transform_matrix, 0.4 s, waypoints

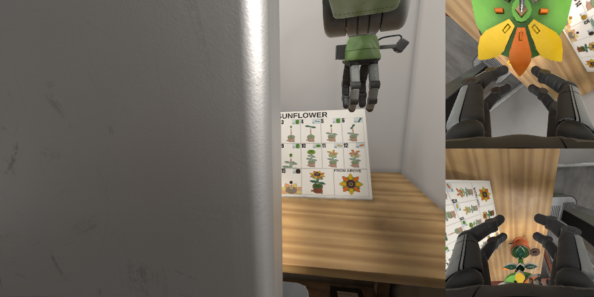R 472 -288 319, 0 1 -100, -100 1 0, 49, tips 18 -33 147, 18 32 147, -18 32 146, -18 -32 147. L 406 -38 287, 1 1 -100, 71 -70 0, 37, tips 19 26 147, 18 -27 147, -18 -24 146, -18 24 146. Base. Camera -217 -128 402, 94 24 -26, 23 -97 -7
right matrix: -0.009 -1.000 0.000 0.472 -1.000 0.009 0.005 -0.288 -0.005 0.000 -1.000 0.319; gripper: 0.049; thumb: 0.018 -0.033 0.147; index: 0.018 0.032 0.147; middle: -0.018 0.032 0.146; ring: -0.018 -0.032 0.147
left matrix: 0.701 0.713 0.007 0.406 0.713 -0.701 0.011 -0.038 0.012 -0.002 -1.000 0.287; gripper: 0.037; thumb: 0.019 0.026 0.147; index: 0.018 -0.027 0.147; middle: -0.018 -0.024 0.146; ring: -0.018 0.024 0.146
base: 0.000 0.000 0.000

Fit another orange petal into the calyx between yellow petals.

right matrix: -0.009 -1.000 0.000 0.472 -1.000 0.009 0.004 -0.288 -0.004 0.000 -1.000 0.319; index: 0.018 0.033 0.147; middle: -0.018 0.031 0.146
left matrix: 0.461 0.887 -0.013 0.446 0.887 -0.462 -0.029 0.012 -0.032 0.002 -0.999 0.337; middle: -0.018 -0.026 0.147; ring: -0.018 0.026 0.147
